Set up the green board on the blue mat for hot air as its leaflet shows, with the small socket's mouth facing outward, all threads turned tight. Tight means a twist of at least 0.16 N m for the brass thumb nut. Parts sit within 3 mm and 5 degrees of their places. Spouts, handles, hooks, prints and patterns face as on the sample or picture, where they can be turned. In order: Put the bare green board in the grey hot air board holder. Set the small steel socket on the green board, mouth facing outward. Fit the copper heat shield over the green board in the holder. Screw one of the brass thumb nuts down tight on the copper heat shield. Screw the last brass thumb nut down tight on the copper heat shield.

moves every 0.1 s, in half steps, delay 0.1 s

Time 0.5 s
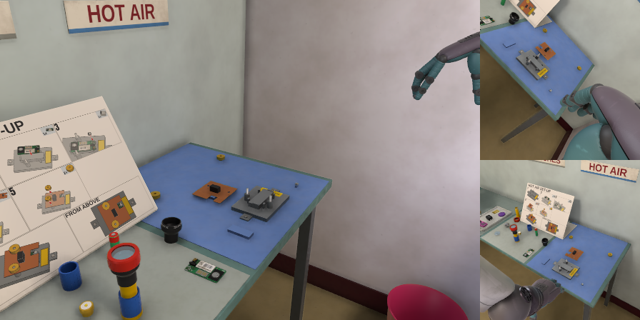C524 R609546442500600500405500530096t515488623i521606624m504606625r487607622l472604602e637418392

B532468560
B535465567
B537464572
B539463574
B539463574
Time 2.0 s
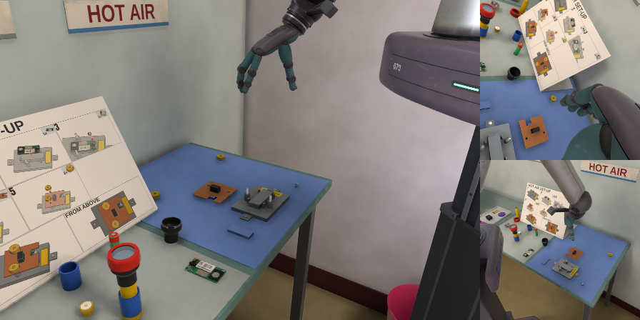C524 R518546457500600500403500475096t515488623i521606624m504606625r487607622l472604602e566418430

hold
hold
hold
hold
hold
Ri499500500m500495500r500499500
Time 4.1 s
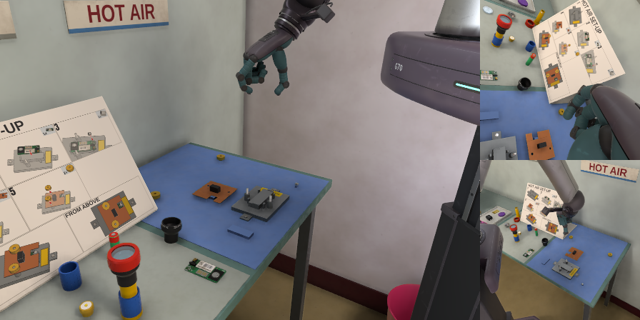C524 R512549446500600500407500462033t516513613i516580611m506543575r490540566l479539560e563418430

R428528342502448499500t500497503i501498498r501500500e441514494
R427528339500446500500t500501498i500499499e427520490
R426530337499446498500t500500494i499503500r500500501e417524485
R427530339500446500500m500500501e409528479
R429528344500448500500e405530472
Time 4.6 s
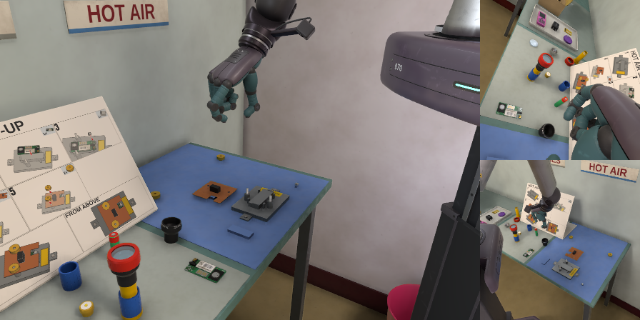C524 R497555415501600501427501431029t516516608i516577607m506543574r490540566l479539559e550421428

R438524360500454500500e410530468
R447520382500460500500
R464514415500472500500
R479508448501482502500
R492504475
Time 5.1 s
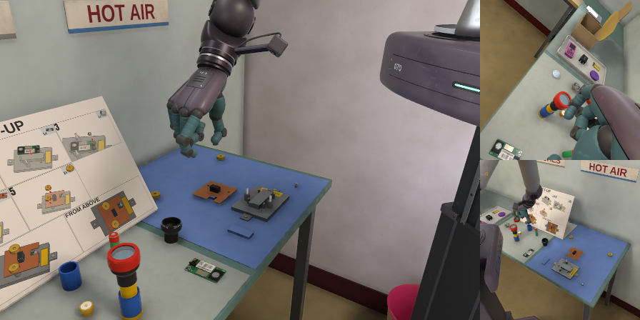C524 R486559390501600502450502413029t516516607i516578607m506543575r490540566l479539559e533427422

R499500490
hold
hold
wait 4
R506498500
hold
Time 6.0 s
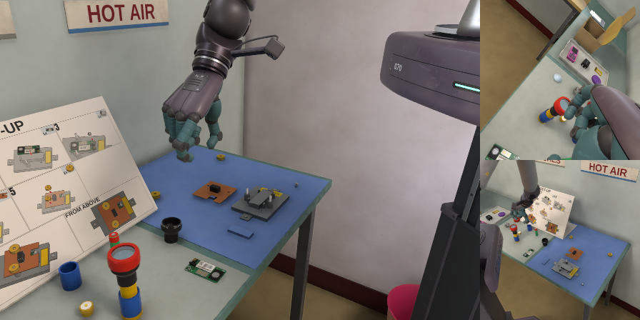C524 R485560388501600502452502412029t516516607i516578607m506543575r490540566l479539559e531428421

hold
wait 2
R502500499
R502508499e500510500
R502520499e500522500
R502534499e500536500
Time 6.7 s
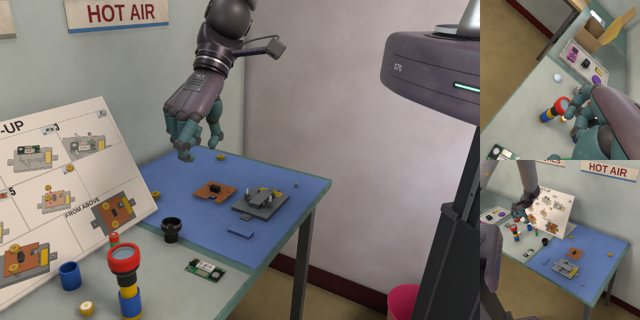C524 R485560388500600502452502412029t516516607i516578607m506543575r490540566l479539559e531428421

R502546499e501548502
R502558499e497558503
R502564499e496564506
R502564499e496564506
R504560499e497560503
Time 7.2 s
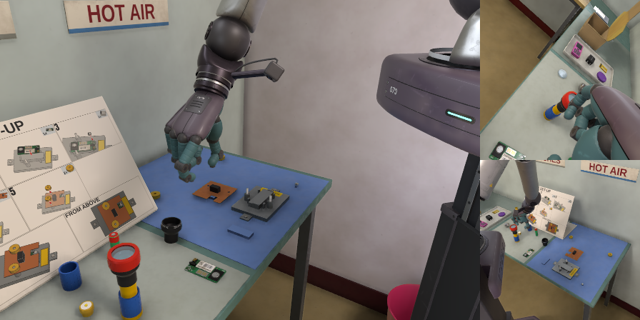C524 R485570388501600502452502412029t516516607i516578607m506543575r490540566l479539559e531438422

R504552499e500554500
R502552499e500554500
R502550499e502552499
R502552499e500556500
R502550499e502554499
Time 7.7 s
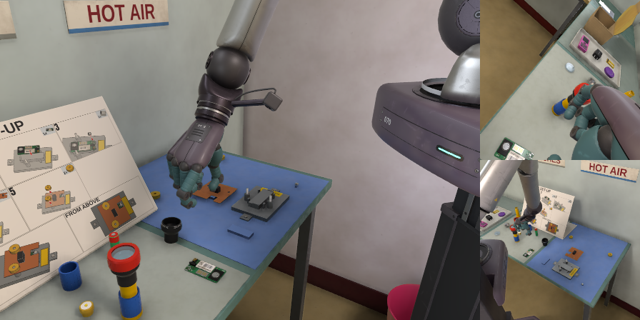C524 R485582388501600502452502412029t516516607i516578607m506543575r490540566l479539559e530449422

R502552499e500554500
R502550499e499552498
R502552499e500554500
R502552499e499554498
R502554499e500556500
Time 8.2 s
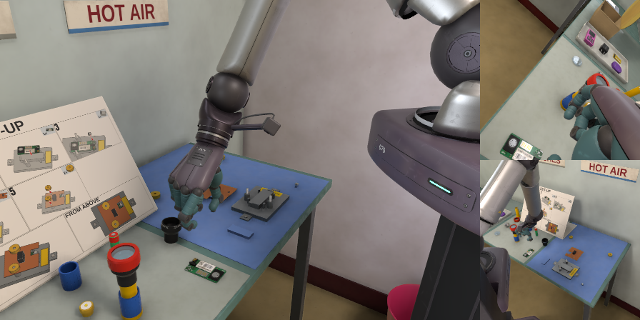C524 R485592388501600502452502412029t516516607i516578607m506543575r490540566l479539559e530460422

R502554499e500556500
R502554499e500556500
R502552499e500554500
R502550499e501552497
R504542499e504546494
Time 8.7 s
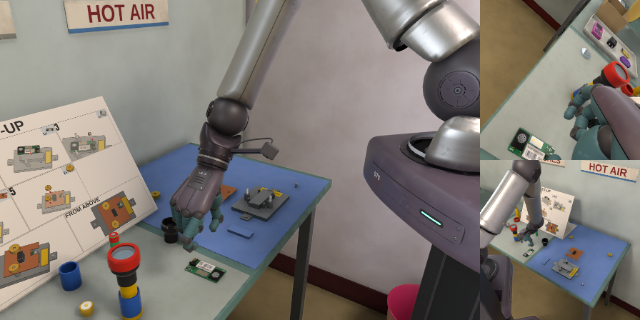C524 R485603388501600502452502412029t516516607i516578607m506543575r490540566l479539559e530471422

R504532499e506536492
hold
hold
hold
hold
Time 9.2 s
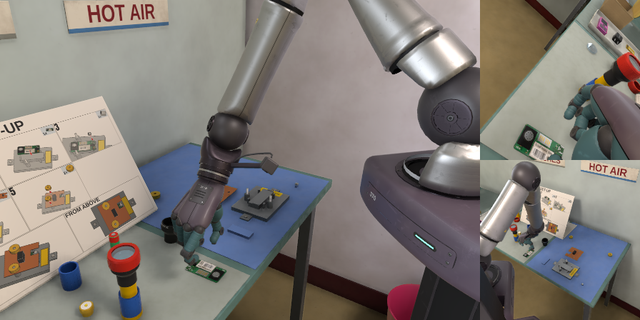C524 R485609388500600502452502412029t516516607i516578607m506543575r490540566l479539559e531477421

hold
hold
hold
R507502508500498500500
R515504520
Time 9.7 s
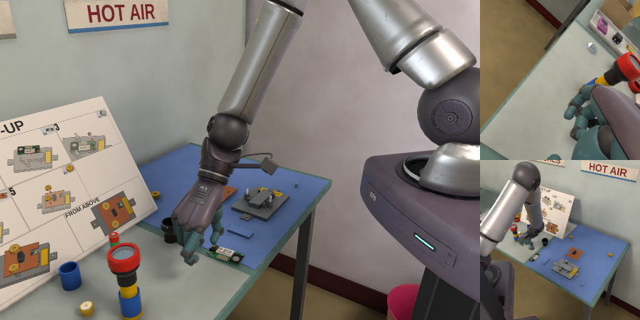C524 R485610388501600502452502412029t516516607i516578607m506543575r490540566l479539559e531478421

R529506543497494499500
R540508559498490501500
R539506557500490500500
R533506544500492500500
R519502525
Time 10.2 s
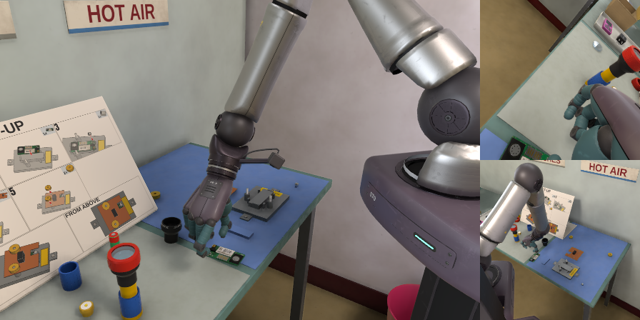C524 R490611395501600501456501410029t516516607i516578607m506543575r490540566l479539559e534478424

hold
hold
hold
R502500499
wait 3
R501500497
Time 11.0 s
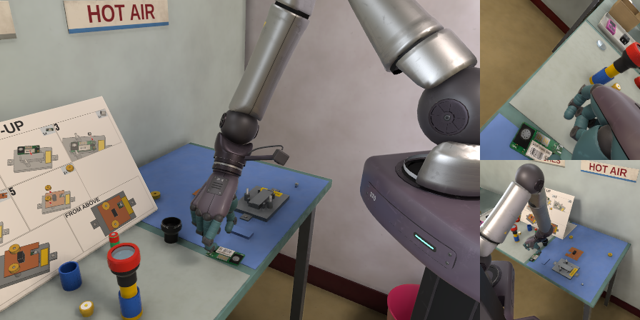C524 R493611399501600501458501409029t516516607i516578607m506543575r490540566l479539559e534478424

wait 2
R502502499
R503504501
R503512503
R506520504e499518517
R508530504e497526524
R508536506e497530528
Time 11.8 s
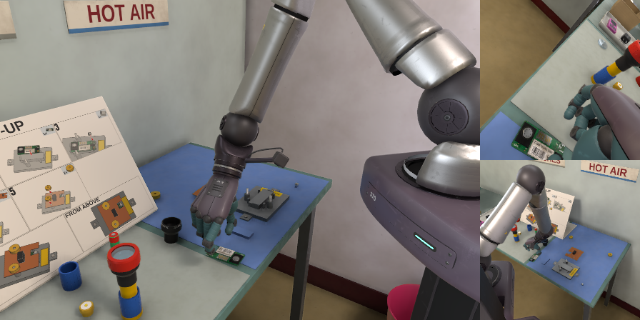C524 R493613400501600501458501409029t516516607i516578607m506543575r490540566l479539559e534480426

R506536506
R506532504
R505524503
R503514501
hold
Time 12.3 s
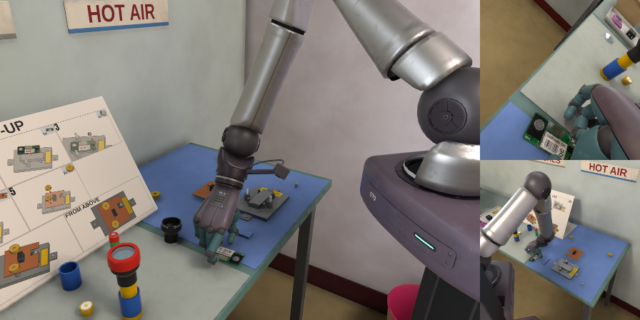C524 R494620401501600501458501409029t516516607i516578607m506543575r490540566l479539559e532486430

R502502499
hold
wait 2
R502504499
R502510499502502499500
R502514499
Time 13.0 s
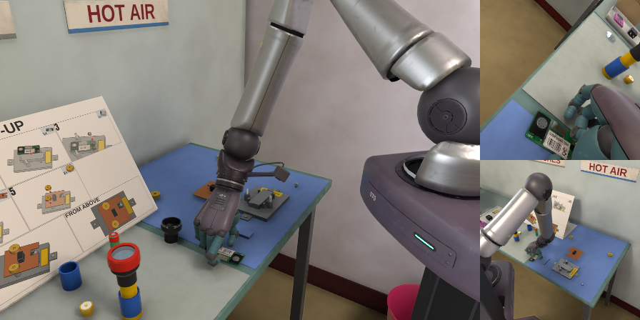C524 R494621401501600501458501409029t516516607i516578607m506543575r490540566l479539559e532487431

R502512499
R502512499i500500501
R502510499
R502508499
hold
Ri500499502
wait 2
Rt501505499i501495501
R502506499
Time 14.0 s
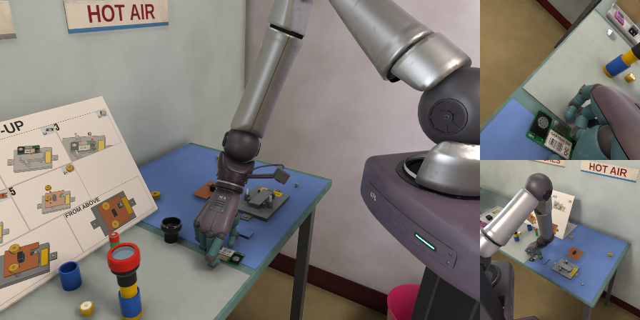C524 R494622401501600502457502410029t516516607i516578607m506543575r490540566l479539559e532487431

Rt501505500
Rt500503500i500496501
Rt500502500i500496501
Ri500496501
Rt500501500i500496501
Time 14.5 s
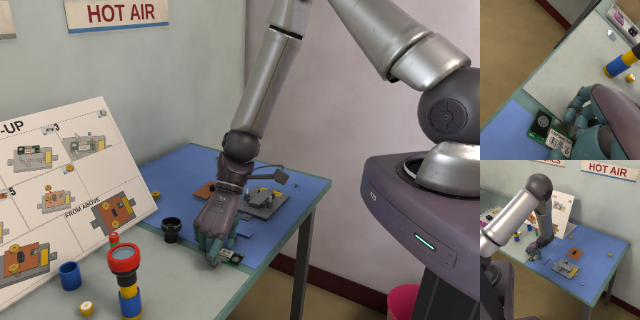C524 R494622400501600501457501410021t516522606i517573606m506543575r490540566l479539559e532488431

Rt500499500i500500501
R503506503t501505498i501495499m500500498r500500498l500500499
Rt501511497i502490497m500500497r500500497l500500497
Rt501515495i502486495m500500497r500500497
Rm500500497r500500497l501501498
Rt501516495i502485495m500500497r500500497l501501498
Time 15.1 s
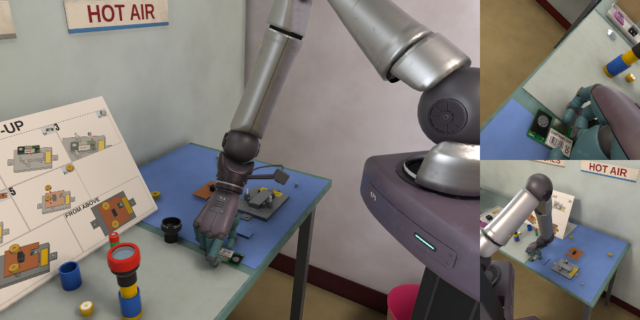C524 R494622401501600501457502410020t517522606i517571606m506543572r490540564l479540557e531488431

Rm500500497r500500497l501501498
Rm500500497r500500497l500500498
hold
Rm500500497r500501497l500500498
hold
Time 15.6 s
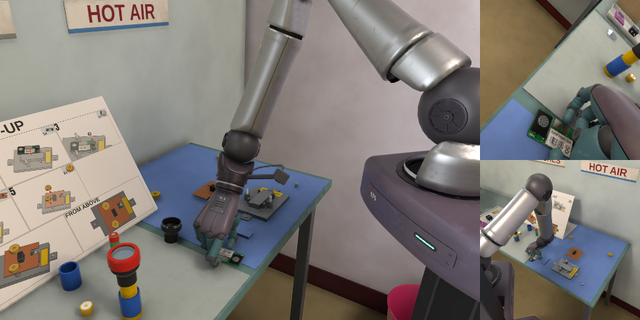C524 R494622401501600501457502410019t517523606i517571606m506543567r490540559l479540554e531488431

Rm500500497l500501498
Rm500501498r499501499
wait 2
R502500499m500501499r500502499
R503498501
R503494501
R506488504501504502500
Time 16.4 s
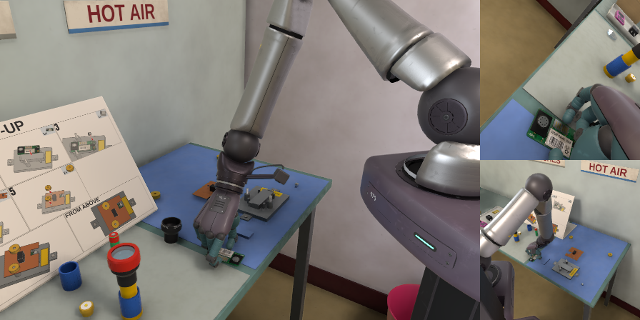C524 R494622401501600502457502410020t517522607i517571607m506545563r490543556l478542551e531487431

R508468512501512502500
R514448525501524502500
R522432550500546500500
R533426571500566500500e600434503
R542436590500584500500e620444514
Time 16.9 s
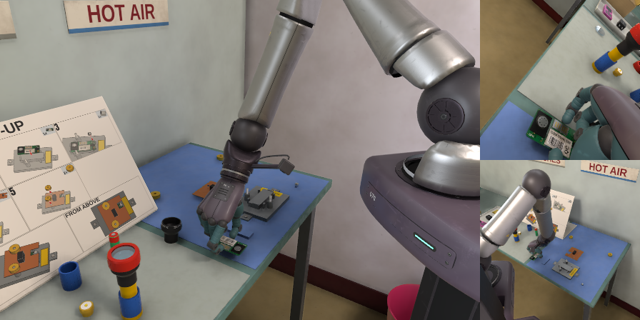C524 R495615404501600502447502415020t517522607i517571607m506545563r490543556l478541551e538481430

R548452602500596500500e630460525
R550472608500600500500
R550486608501600502500
R545494595500588500500e630518544
R542498577497574499500e569502513
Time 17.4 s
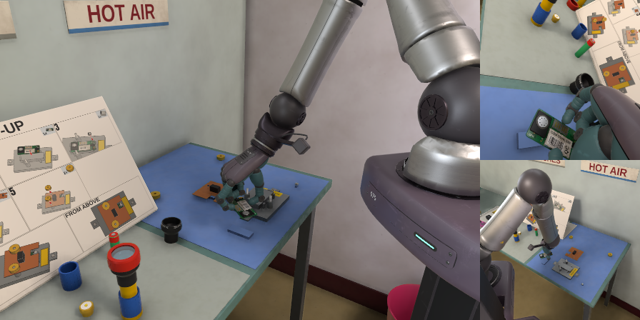C524 R503606425501600501406501465020t517522607i517571607m506545563r490543556l478542551e564474436

R535498562497562499500e497478478
R530500562500562500500
R533498576502572499500
R537500589502580499500
R536508585502576499500
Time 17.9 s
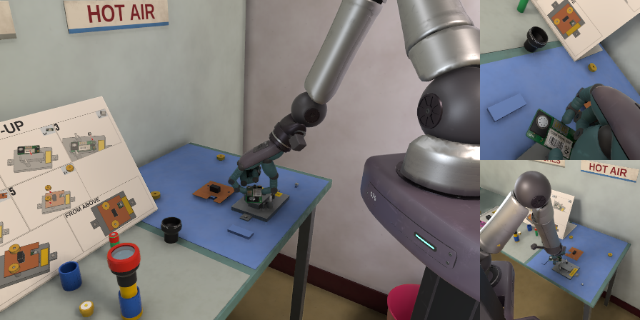C524 R511606439501600499401502513020t517522607i517571607m506545563r490543556l478542551e567471434

R530518568502562499500
R521532546502542499500
R512540525502524499500
R506536511
R501526504
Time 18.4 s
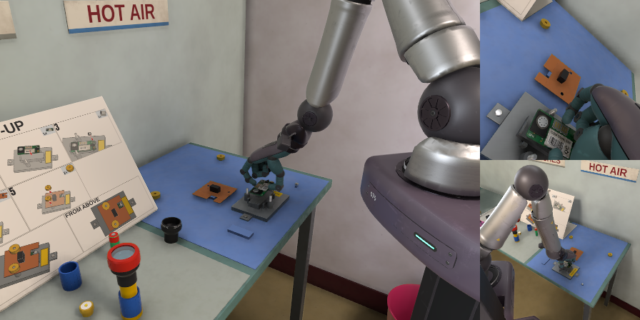C524 R516610452501600499414502550020t517522607i517571607m506545563r490543556l478542551e557472432

hold
hold
hold
hold
hold
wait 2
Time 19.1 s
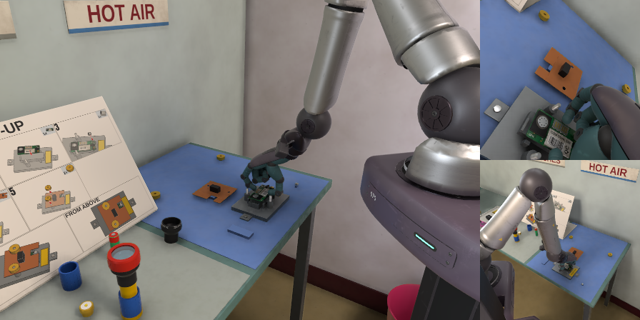C524 R516614452501600499414502552020t517522607i517571607m506545563r490543556l478542551e554475434

hold
R500502500501502502500
R500506500501504502500
R500510500
R500510500
R500508500
R501508497
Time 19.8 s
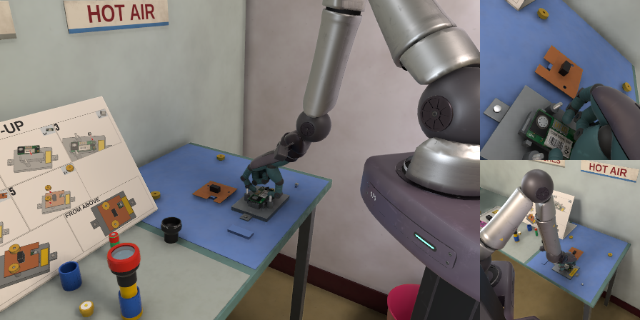C524 R516615453501600499415501553020t517522607i517571607m506545563r490543556l478542551e553477435

hold
R501504496
R503504495
R502502493
hold
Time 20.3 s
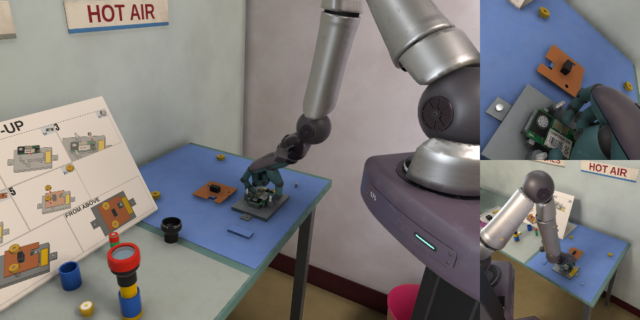C524 R516616452501600499415501553020t517522607i517571607m506545563r490543556l478542551e552478435

R503500495
R501500497
R502500499
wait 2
Rt500512496i502488495
R500498500t500504499i501496499
Rt500499500i500501500
R500496500t500496500i500503500
Rt499496500i499504500
R502494499m500499504r500499502l500499502
R501490497m500498507r500500504l500499503
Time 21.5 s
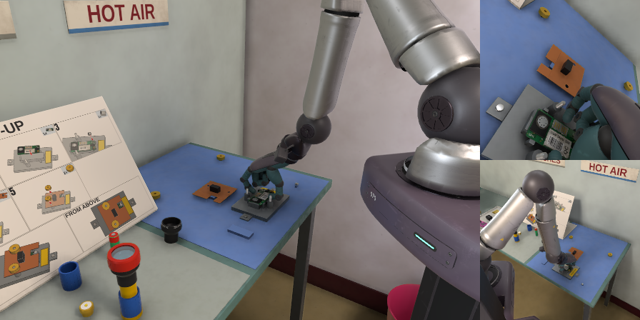C524 R516616452501600499415501553025t517519607i517573608m506545563r490543556l478541551e552477435

R501484497i500501500m500498508r500499503l501497504
R501480497m500500506r500498506l501499505
R502480499m500501504
R500484500m500501503r500501503l500500503
Rr500500502
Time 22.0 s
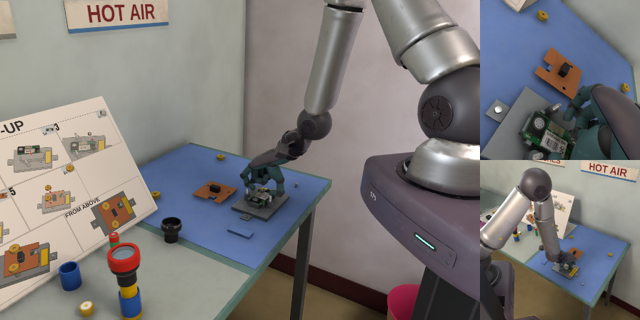C524 R517613452501600499415501553026t516519607i516575608m506543572r490540563l479539557e553475433

Rm500500501l500500502
hold
Rr500499501
hold
R502496499500502500500t501512499i501488500r500500501
R504488501499504498500t500504499i500496499m500500499r500501500l501500499
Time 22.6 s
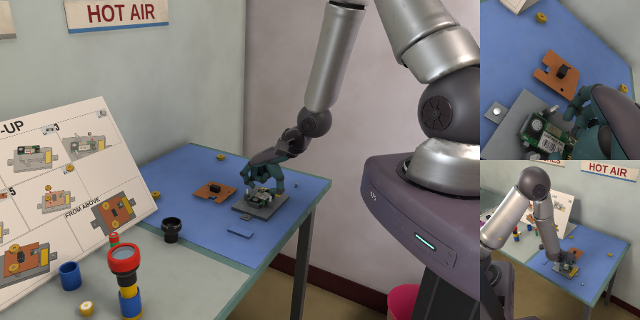C524 R516612452501600499415501553025t516519607i516575608m506544574r490540566l478539560e554474433

R511482507499514498500t501502500i501497500m500499500
R520478517500530500500t501503500i500498500m500500501
R532480528500552500500t500502499i501491498m500500498r500500498l500500499
R545486540502572499500t500501500i500496500m500501500r500499500l500500501
R553492548502588499500t500503500i500498501m500500501l500500501
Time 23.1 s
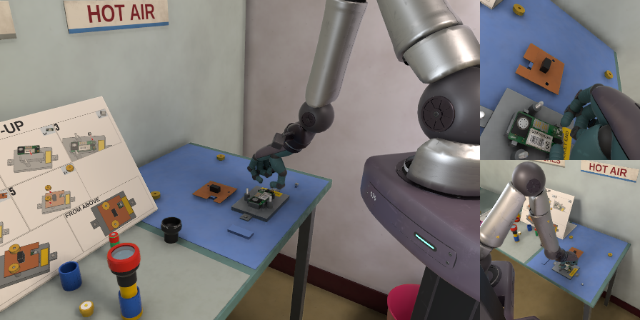C524 R520609455501600499427502569012t517527606i518564607m506543573r490541565l479539559e553471429

R560496554503598501500r500500501
R565498557503602501500
R567498558504604499500t501505498i501493497m500500498r500501499l500500499
R567504558504604499500t500501500i500499500m500501500r499500500l500499500
R564514555501604497500r500500501
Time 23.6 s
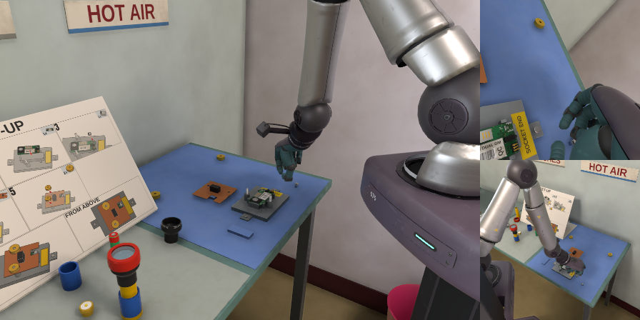C524 R532609467500600499487501599005t517532605i518561607m506543573r490541565l479539559e539471420

R556524551502596499500m500500501r500500501
R546534544502580499500i500501500
R530534534504558501500l500501500
R518528524504538501500
R509518514502520499500
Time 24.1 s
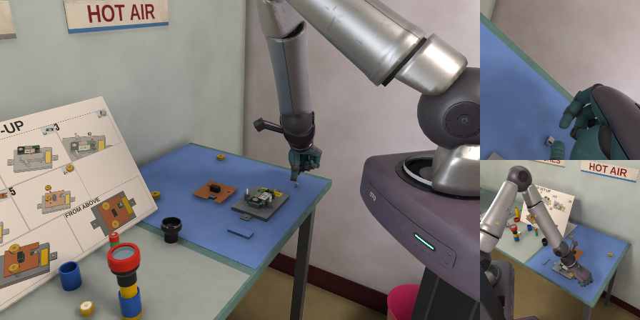C524 R542615476500600499543501590008t517531606i518563608m506544574r490540566l478539560e514487408

hold
hold
hold
hold
hold
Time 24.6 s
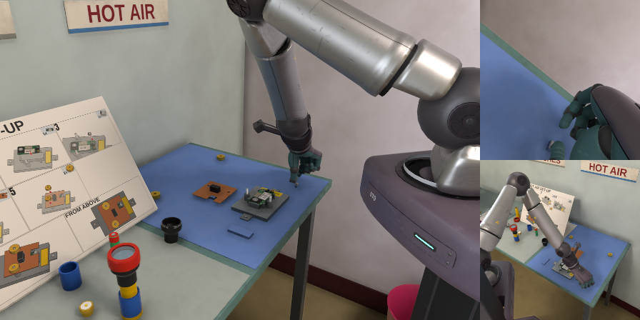C524 R543616477500600500549500587008t517531606i518563608m506544574r490540566l478539560e506495403

hold
hold
R504498501
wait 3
R502500499
hold
hold
R501502497
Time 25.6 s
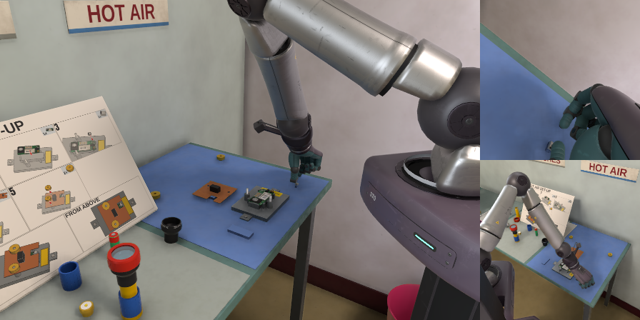C524 R543616477500600500549500587008t517531606i518563608m506544574r490540566l478539560e507495404

R502504493501504502500
R501506491
R501508489500506500500
R499510492
R500510494500504500500
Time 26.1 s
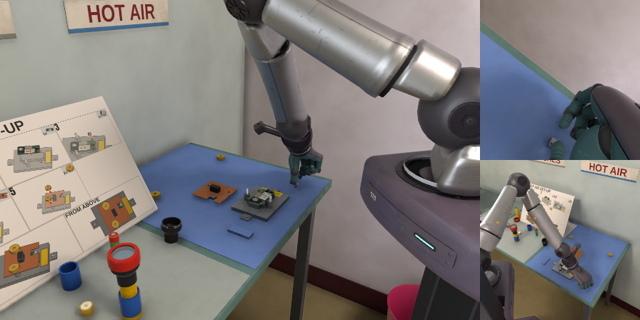C524 R543618476500600500551500586008t517531606i518563608m506544574r490540566l478539560e506496403

R501510496
R501510497
R501508497
hold
hold
